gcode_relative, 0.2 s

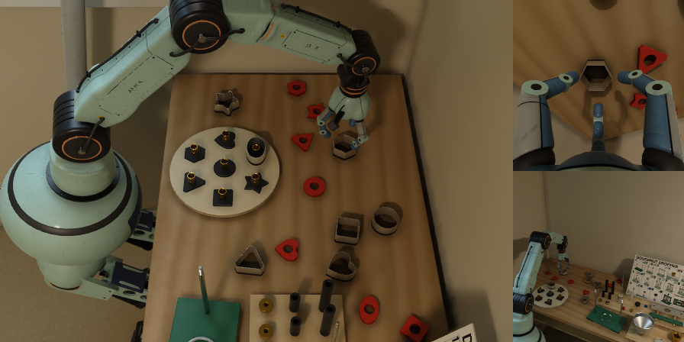R 543 90 861, 0 0 -100, -49 87 0, 65, tips 0 -41 147, 35 20 147, -35 20 147. Base. Camera 340 -857 1987, 0 60 -80, 100 0 0

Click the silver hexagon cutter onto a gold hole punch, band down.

G91 G1 X4.0 Y0.4 Z-3.3 A0.0 B0.0 C0.0 S65.2
